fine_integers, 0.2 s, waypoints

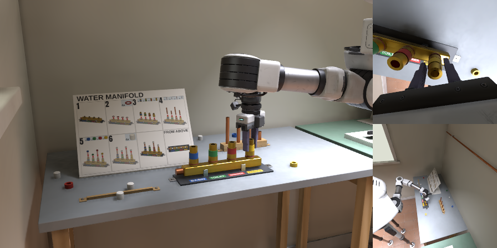R 610 -28 906, 0 0 -100, -2 -100 0, 40. Base. Camera -32 1021 1292, 65 -72 -24, -75 -66 -2
61003,-2829,90640,-31391,381,-18,3988,0,0,0

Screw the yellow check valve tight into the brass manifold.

60977,-2827,90608,-30540,-7265,-6,3988,0,23,0
